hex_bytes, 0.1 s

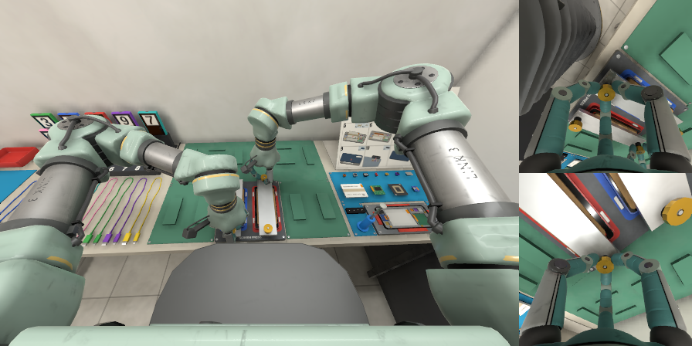R 18 471 401, 0 100 1, -35 -1 94, 19, tips 0 -19 146, 16 9 145, -13 9 145. L -78 472 205, 0 100 1, -93 -1 37, 19, tips 0 19 145, 13 -9 144, -15 -8 145. Base. Head 0 48. Camera 521, 0 75 67, 100 0 0

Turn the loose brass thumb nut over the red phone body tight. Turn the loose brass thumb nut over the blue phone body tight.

7F87FA7FD8007F9A9BF8E8008008008008008008008008008047FE8008097FEA97F98800800800800800800800800800800800800800800
